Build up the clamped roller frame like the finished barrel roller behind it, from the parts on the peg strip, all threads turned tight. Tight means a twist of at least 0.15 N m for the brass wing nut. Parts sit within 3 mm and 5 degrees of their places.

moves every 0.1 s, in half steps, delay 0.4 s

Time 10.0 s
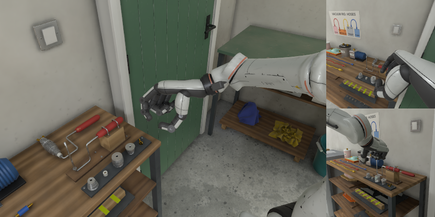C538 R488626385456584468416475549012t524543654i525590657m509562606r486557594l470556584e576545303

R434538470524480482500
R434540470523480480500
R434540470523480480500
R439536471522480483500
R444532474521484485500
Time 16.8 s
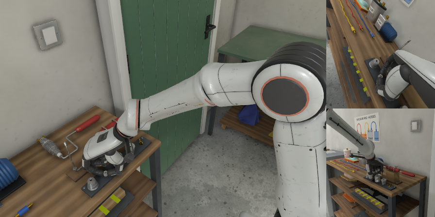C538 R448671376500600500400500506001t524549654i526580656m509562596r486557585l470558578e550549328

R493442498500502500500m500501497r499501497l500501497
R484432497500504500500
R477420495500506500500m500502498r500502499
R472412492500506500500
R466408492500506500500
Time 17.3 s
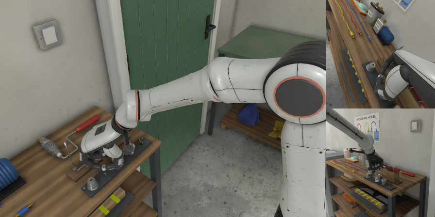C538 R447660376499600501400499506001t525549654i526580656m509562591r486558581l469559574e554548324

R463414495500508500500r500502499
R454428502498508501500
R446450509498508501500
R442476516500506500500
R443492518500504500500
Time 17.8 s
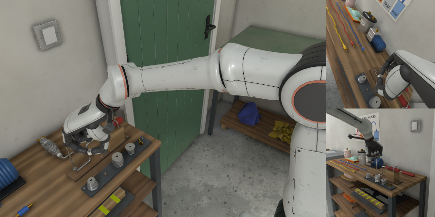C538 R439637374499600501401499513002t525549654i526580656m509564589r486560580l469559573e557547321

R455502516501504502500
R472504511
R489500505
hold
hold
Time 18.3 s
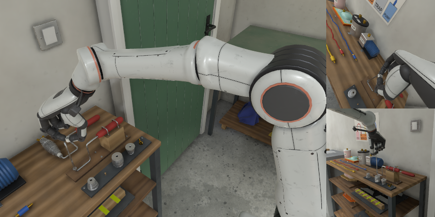C538 R424631378500600500402500518002t525549654i526580656m509564589r486561579l469559572e546550326

hold
hold
hold
hold
R502500499
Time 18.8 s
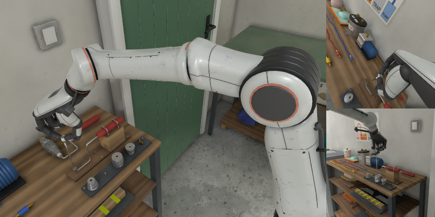C538 R422631379499600500402499518002t525549654i526580656m509564589r486561579l469559572e545551327

R500502500
R500504500
R500506500
R501508497
R502512499
R502512499
R503512501
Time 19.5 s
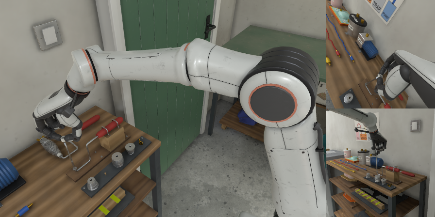C538 R422632379499600500402499518002t525549654i526580656m509564589r486561579l469559572e544551327

R502510499
R502506499
R502502499
hold
hold
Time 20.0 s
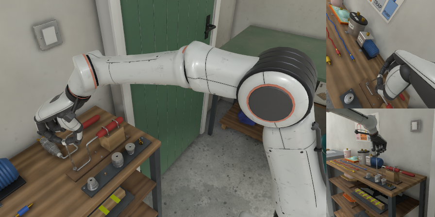C538 R422636379499600500402499518002t525549654i526580656m509564589r486561579l469559572e544551327

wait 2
R502508499496500501500
R503520501492500500500
R505540503488500502500
R505554503482502503500
R503564503480502504500
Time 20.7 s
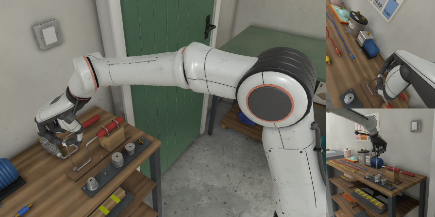C538 R422636379499600500402499518002t525549654i526580656m509564589r486561579l469559572e544552328

R503570501480500504500
R504570501479500507500
R504566501479500507500
R503556503483500505500
R503544501486500502500
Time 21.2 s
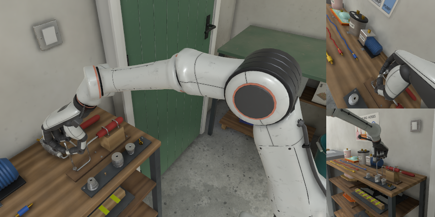C538 R422652379497599484402500519002t525549654i526580656m509564589r486561579l469559572e538555334

R503526501492500502500
R503512501496500501500
R504504499
hold
hold
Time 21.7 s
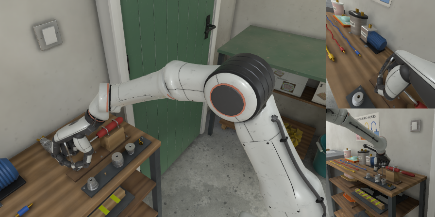C538 R422665378494595470402500518002t525549654i526580656m509564589r486561579l469559572e533560341

Rt500503499i500497499
Rt500501500i500499500
Rt500499500i500501500
Rt500498500i500501500
Rt500498500i500502500
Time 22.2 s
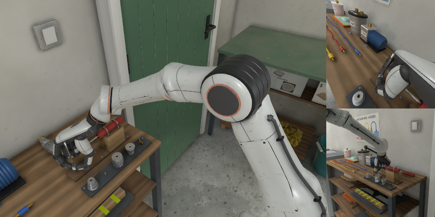C538 R422666378494595469402499518002t525549654i526580656m509564589r486561579l469559572e533561341

Rt500497500i500502500
Rt500495500i499507500m500499502r500499502l500499502
Rt500496500i499507500m500499508l500500504
Rm500497511r500497508l500499505
Rm500498510r500498505l501497508
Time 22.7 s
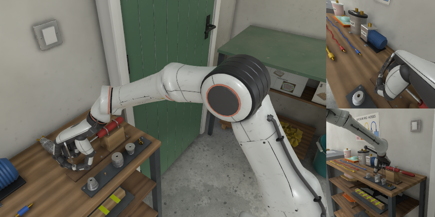C538 R422666378494595469402500518005t525547654i526583656m509564589r486561579l469559572e533561341

Rm500500508r500496506
R501492502r500497505l501499503
R502486506l501500503
R503478510r500500503
R504470513m500500501r500501502
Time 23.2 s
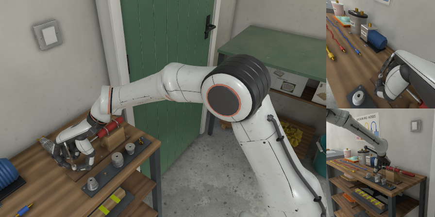C538 R422666378494595469402499518011t525543654i525590657m509561601r486558586l469557580e533561341

R505462515r500501502l500499501
R505460517
R505462517r499501501
R504466513
R503476510r500501501
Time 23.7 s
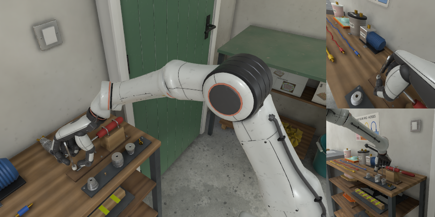C538 R422661381494595469402499518012t525543654i525590657m509562605r486556592l470556584e535560341

R502484506
R503492501
hold
hold
hold
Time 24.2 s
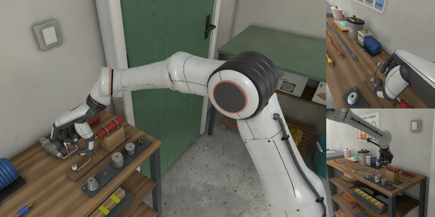C538 R423653384494595470402499518012t525543654i525590657m509562605r486557594l469555584e536559341

Rt500499502i499502503
Rt500490512i497514514
Rt499470521i496535521
Rt498453519i496548515
Rt499456508i500539504
Rt498473500
Ri502508498
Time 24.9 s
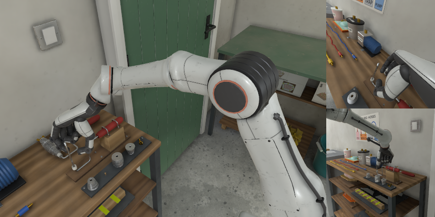C538 R423653384494595469402499518023t525536662i522600667m509562605r486557594l469555585e536559341

Rt499495499
Ri500502500
hold
hold
hold
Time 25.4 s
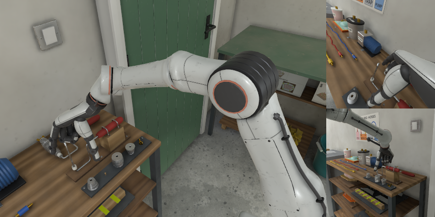C538 R423653384494595469402499518097t522486676i522648676m509562605r486557594l469555585e536559341

Rt499505501i500499500
R503494501498502501500t500511502i500494502
R504486505499504503500t500515501i500489502
R505474509497508503500t500513500i500485501
R506464513497510503500t500510500i500488500
R507456517495512504500t500511500i500490500
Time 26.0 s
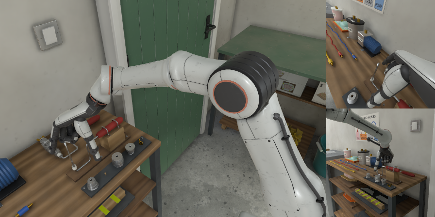C538 R423652384494595469402499518096t521487676i522648676m509562605r486557594l469555585e536559341

R508452518495514504500t500514500i500488500
R508448518493514504500t500512500i500488500
R512450517493516504500t500510500i500489500
R526458517493518504500t500509500i500488500
R543462516493518504500t500509500i500488500
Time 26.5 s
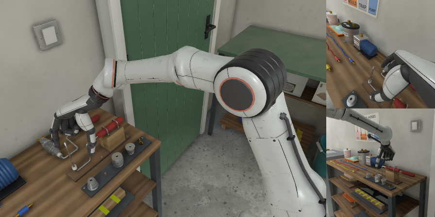C538 R424644388488593466404497527066t522508677i522628678m509562605r486557594l469555585e540557340

R563472514492520507500t500509500i500488500
R578478513492522507500t500509500i500489500
R588484512489524505500t500509500i500495500
R590490512489524505500t500503500i500496500
R588504514489524505500t500499500i500499500
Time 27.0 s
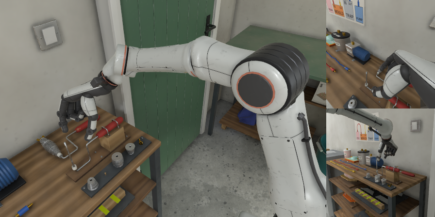C538 R430632392478590463410496543039t522524677i522608678m509562605r486557594l469555585e549551335

R584516515489524505500t500502499i500494499m500500499r500500499l501501499
R577536520489524505500t500502500i500499500m499500500r499500500l501500500
R570552522489524505500t500503499i500497499
R563564522489522505500t500506499i500495499m500500497r500500497l500500498
R560568523489522505500t499501500i499501500m500500501r501500500l500500501
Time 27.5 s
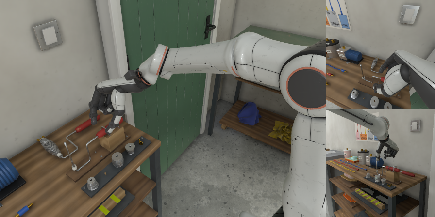C538 R453630396462584462423494563028t522531677i522600678m509562605r486557594l469555584e564546324

R553568521490522503500r500500501l500500501
R545564515492520502500
R528556508494516502500
R513544500496510501500t500499500
R501528496
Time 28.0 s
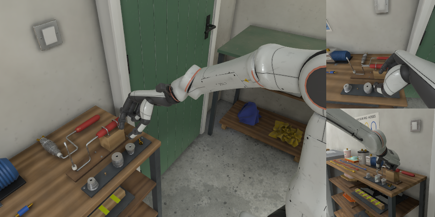C538 R470645403448577463439497579021t521536676i522596678m509562604r486557593l470555584e566546325

R496516495500502500500
R494506495
hold
hold
hold
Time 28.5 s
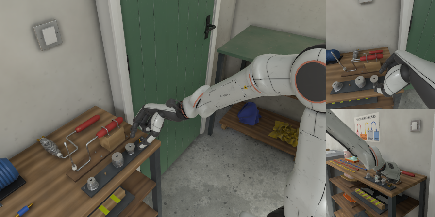C538 R474657404443575465448500585024t521534676i521599678m509562606r486557594l469555585e565547329

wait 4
R499498498
hold
hold
hold
R497502499
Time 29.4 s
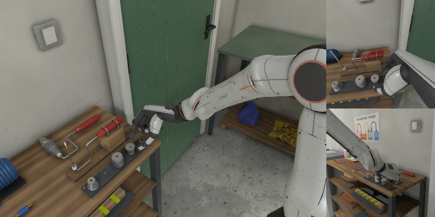C538 R473658404443575466448500585024t521534676i521599678m509562606r486557594l469555585e565547329

R495506497
R490510495
R487514492
R487516492
R487516492
R489512493
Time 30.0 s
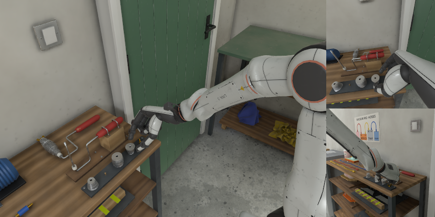C538 R471659403443575466448499585024t521534676i521599678m509562606r486557594l469555585e564547329

R492506496502500499500
R497502499
R500500500500500500500
hold
Rt500502500i500498500
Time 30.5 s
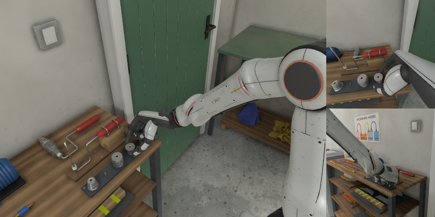C538 R468663402443575466448499585024t521534676i521599678m509562606r486557594l469555585e562548331

Rt500504500i500495500
Rt500504500
R501498497t500504500i500495500
Rt500503500i500495500
Rt500503500i500495500
Rt500503500i500495500
